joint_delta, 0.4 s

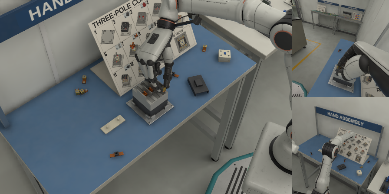R joints 13 21 87 11 110 -117, 553 70 122, -36 26 -90, 38 92 12, 0, tips 21 51 177, 22 83 178, 9 63 94, -15 59 84, -31 58 76. Torso joints 337. Base. Camera 230 835 1115, 28 -55 -79, -89 -45 0

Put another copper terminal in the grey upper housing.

R499500508505491499499t502505498i500496499m500499500r500500500l501500500 B500500500
